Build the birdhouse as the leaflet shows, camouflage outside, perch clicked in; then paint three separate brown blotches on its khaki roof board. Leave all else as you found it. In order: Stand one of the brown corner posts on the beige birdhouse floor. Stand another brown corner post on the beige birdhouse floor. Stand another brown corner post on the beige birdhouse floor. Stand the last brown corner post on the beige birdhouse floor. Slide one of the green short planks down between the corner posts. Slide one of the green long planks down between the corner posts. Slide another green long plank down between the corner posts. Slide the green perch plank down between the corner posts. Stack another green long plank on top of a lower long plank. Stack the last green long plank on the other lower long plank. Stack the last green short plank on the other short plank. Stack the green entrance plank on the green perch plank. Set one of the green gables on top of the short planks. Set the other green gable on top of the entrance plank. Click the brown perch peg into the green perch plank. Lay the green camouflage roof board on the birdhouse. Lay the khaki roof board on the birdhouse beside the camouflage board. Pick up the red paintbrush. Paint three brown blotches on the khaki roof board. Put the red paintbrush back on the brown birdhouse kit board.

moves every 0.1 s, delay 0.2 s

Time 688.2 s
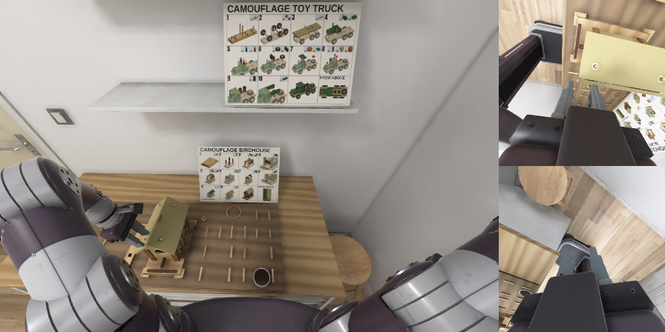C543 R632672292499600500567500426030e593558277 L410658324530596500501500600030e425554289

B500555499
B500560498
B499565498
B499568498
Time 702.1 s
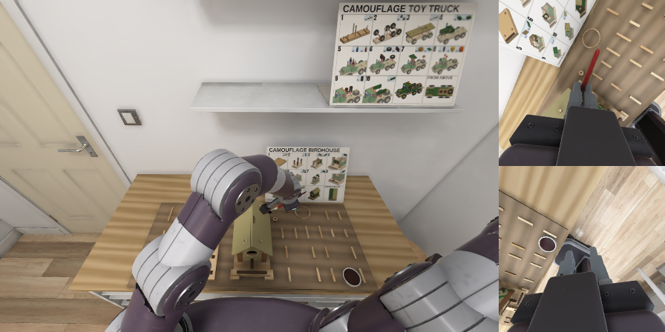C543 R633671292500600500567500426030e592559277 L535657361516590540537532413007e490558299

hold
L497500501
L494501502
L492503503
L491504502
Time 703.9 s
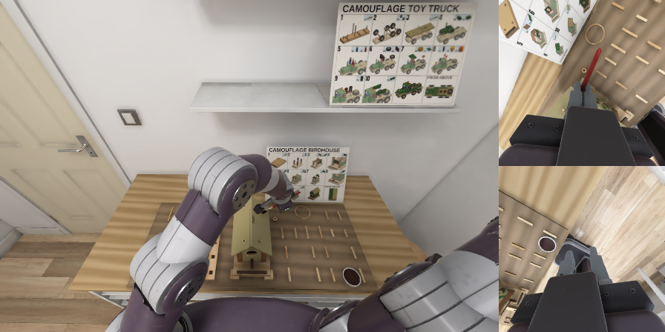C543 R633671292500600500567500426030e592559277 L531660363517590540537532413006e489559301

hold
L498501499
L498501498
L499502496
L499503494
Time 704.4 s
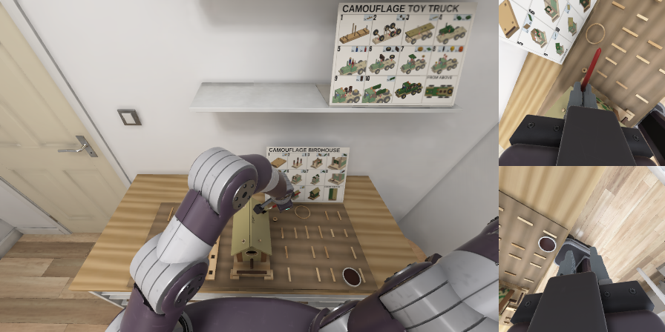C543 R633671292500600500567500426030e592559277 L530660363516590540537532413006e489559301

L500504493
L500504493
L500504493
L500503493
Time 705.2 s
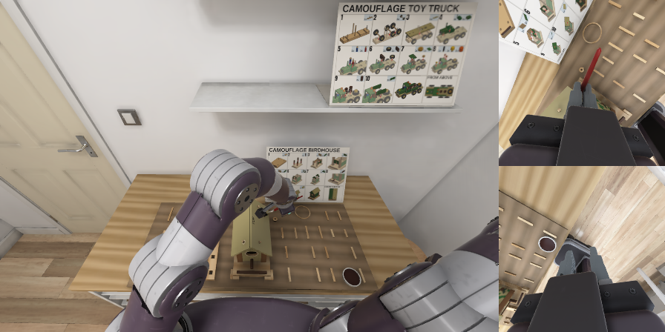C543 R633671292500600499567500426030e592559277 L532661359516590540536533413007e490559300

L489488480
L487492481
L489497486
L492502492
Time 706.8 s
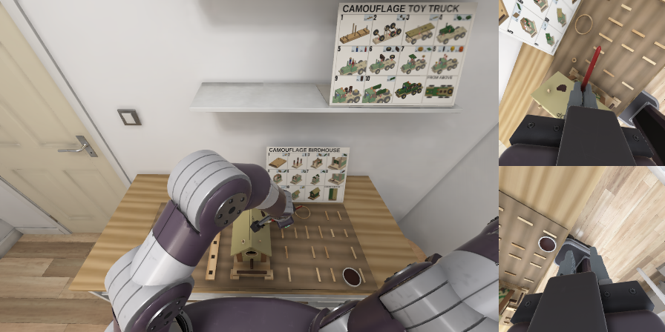C543 R633671292500600500567500426030e592559277 L528657346516590540537533413007e486552291

L504504480
L500508482
L497507488
L496505495
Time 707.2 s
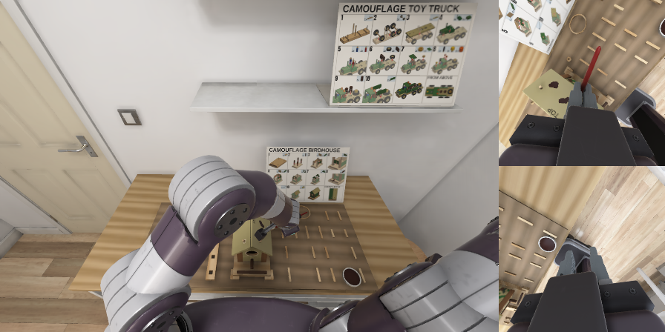C543 R633671292500600500567500426030e592559277 L531658339515590540537533413007e487552287

L497504497
L498504497
L498503495
L499503495
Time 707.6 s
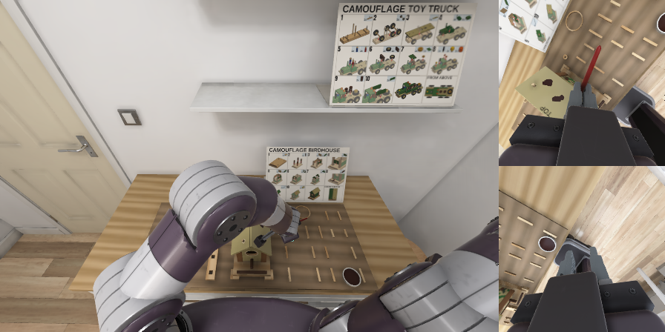C543 R633671292500600500567500426030e592559277 L530660336516590540537533413007e488553286

L499504494
L499504494
L500502495
L502499496
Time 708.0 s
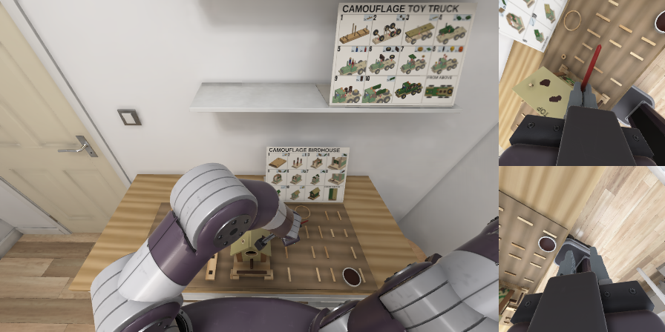C543 R633671292500600500567500426030e592559277 L531661334516590541537533413006e488553285

L505495497
L508490498
L509489499
L508490500
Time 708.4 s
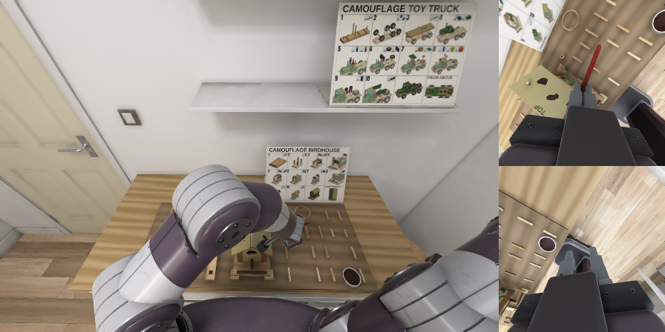C543 R633671292500600500567500426030e592559277 L532661332515590540537533413007e489553284

L504494500
L501497500
hold
hold
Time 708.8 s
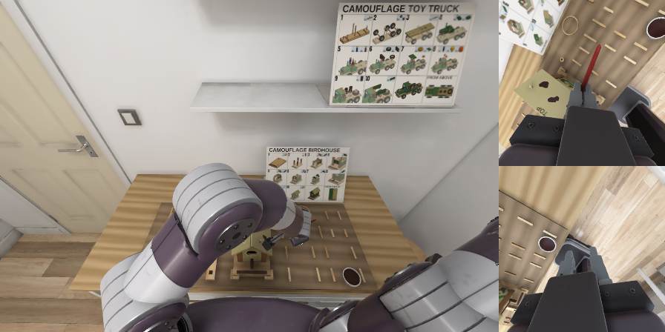C543 R633671292500600500567500426030e592559277 L536657332515590540537532413007e489552284

L499499499
hold
L498498499500499499500
L495494499499497498500
L490488499498495497500
L480478498497490494500
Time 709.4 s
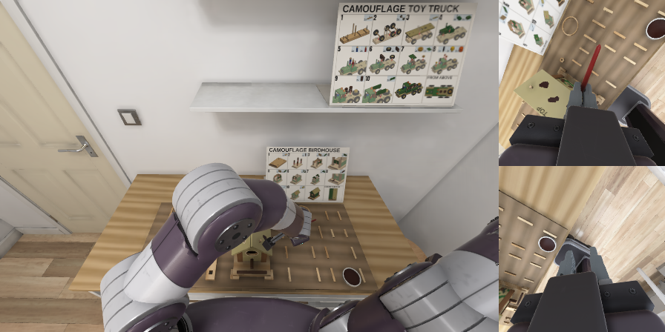C543 R633671292500600500567500426030e592559277 L536656332516590540537532413007e489552283

L471470497495485491500
L462465497492481488500
L455465497490477486500
L449473496488473485500
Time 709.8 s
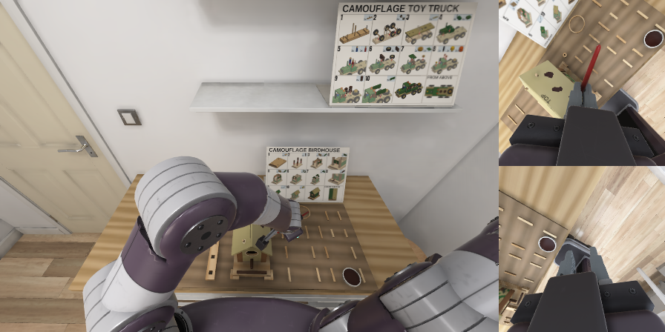C543 R633671292500600500567500426030e592559277 L529648332519590539552524418007e480545280

L445485496486470485500
L444501496485469485500
L444514496485469485500
L445525497485470486500
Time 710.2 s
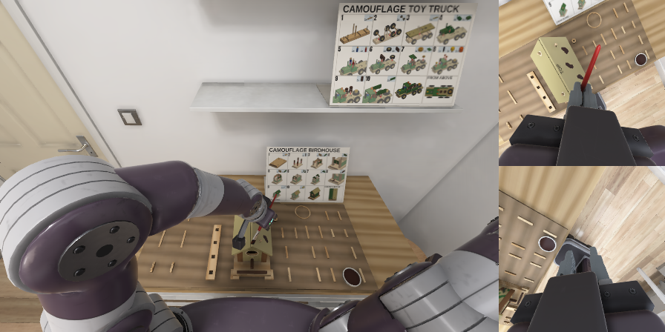C543 R633671292500600500567500426030e593559277 L508636330526591532582497443007e462538270

L447533497485472488500
L449538496485472489500
L449539496484472489500
L449539496484473490500
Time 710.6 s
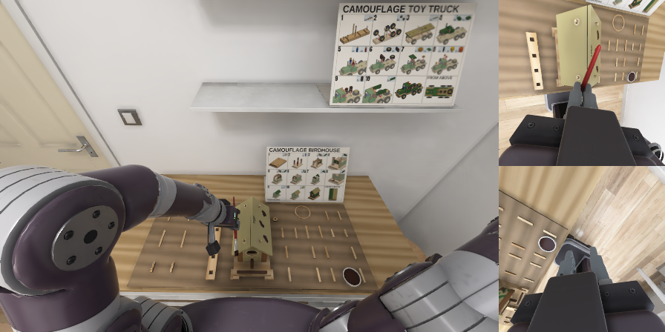C543 R633671292500600500567500426030e593559277 L486645329534591524594468486006e456540272

L449539496483473491500
L450539495482473491500
Re499500500 L450539495482473491500e455528542
L450538495482473492500
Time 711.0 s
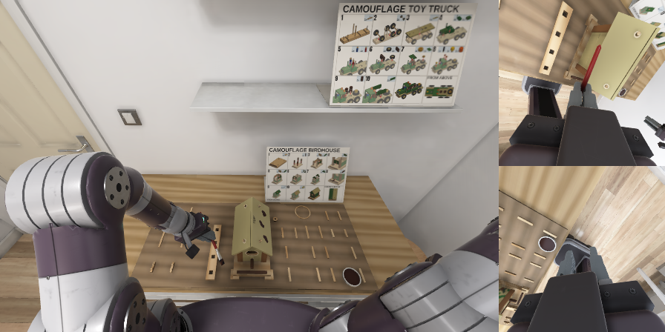C543 R633671292500600500567500426030e593559277 L465662327541589518584455532006e447548287

L450539495481474492500
L450539495481474493500
L450538496480474494500
L451538496480474494500
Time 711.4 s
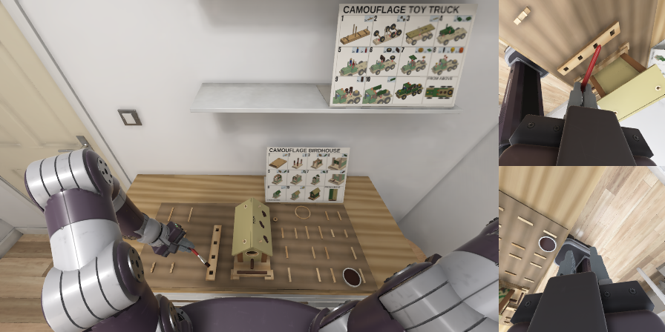C543 R633672292500600500567500426030e593560277 L444678325548587511556460572006e426562303

L452538495480475494500
L456537495481478496500
L463535496483482497500
L474528497488487498500
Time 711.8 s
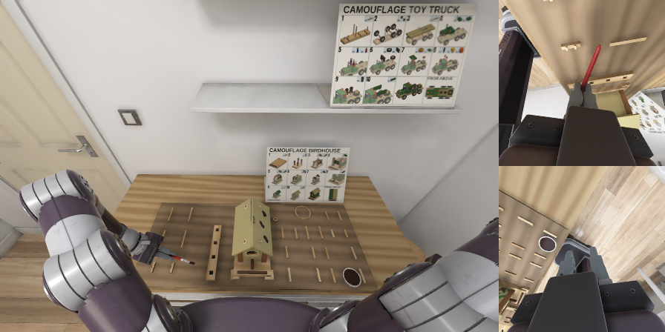C543 R633672292500600500567500426030e593560277 L426693324554584506525477594006e405580307

L484520498493492499500
L493512498497496500500
L498505499
hold
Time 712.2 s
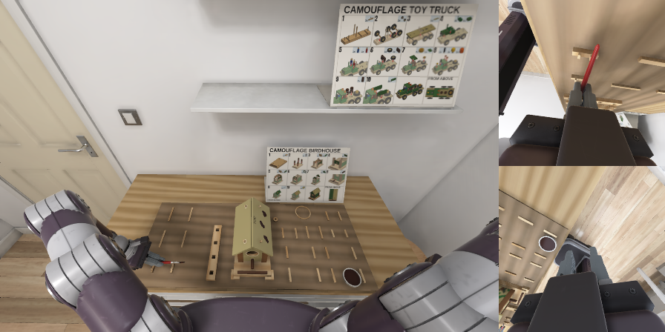C543 R634671292500600500567500426030e593559277 L412707323558581501500499600007e396595307

hold
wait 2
L501500499
hold
hold
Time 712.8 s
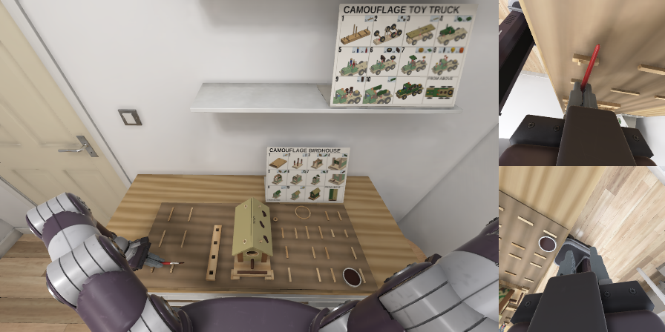C543 R633671292500600500567500426030e593559277 L412708323558581501499500600007e396596307

hold
L500501499
L501504499
L501507498500500501500
L500509498
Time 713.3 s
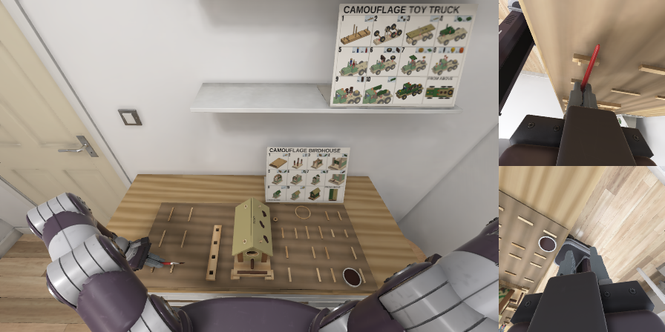C543 R633671292500600500567500426030e593559277 L412709323558581501499500600007e396596307

L500510498
L501510498
L500507499
L500504499500500500521
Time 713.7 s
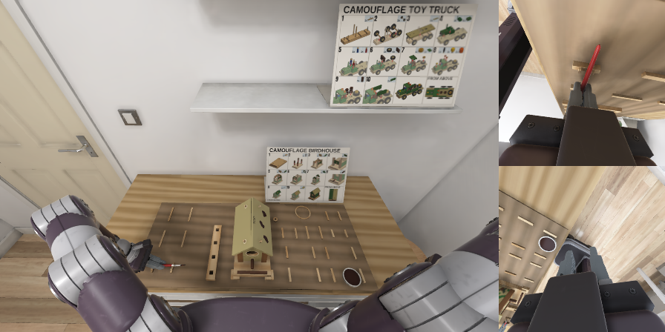C543 R633671292500600500567500426030e593559277 L412712322557582500500500600007e395600307

L500502499
hold
hold
hold
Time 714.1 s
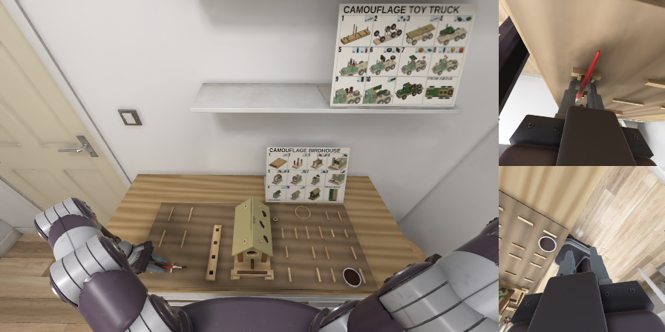C543 R633672292500600500567500426030e593559277 L412715322557582500500500600028e395602308

L500496500
L500492500
L500484498
L500476497
